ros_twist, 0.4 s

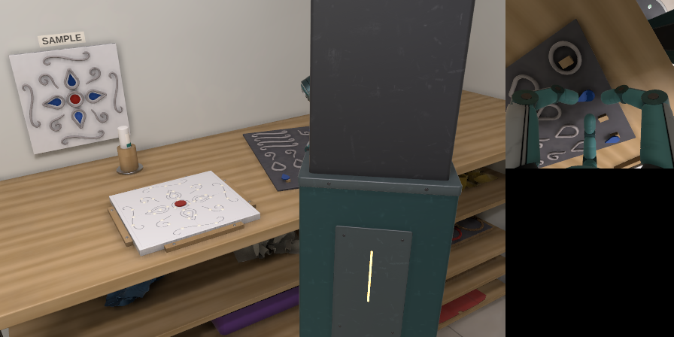R 327 92 30, 0 0 -100, -84 55 0, 38, tips 0 -27 137, 24 14 137, -24 14 137. Base. Camera -808 30 538, 89 22 -41, 22 -97 -4

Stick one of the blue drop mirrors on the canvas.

twist: {linear: {x: 0.000, y: -0.002, z: -0.003}, angular: {x: 0.00, y: 0.00, z: 0.00}}
gripper: {position: 0.037}
thumb: {thumb_x: 0.000, thumb_y: 0.004, thumb_z: 0.000}
index: {index_x: 0.000, index_y: 0.000, index_z: 0.000}
middle: {middle_x: 0.000, middle_y: 0.000, middle_z: 0.000}
cmd_vel: {linear: {x: 0.000, y: 0.000}, angular: {z: 0.000}}
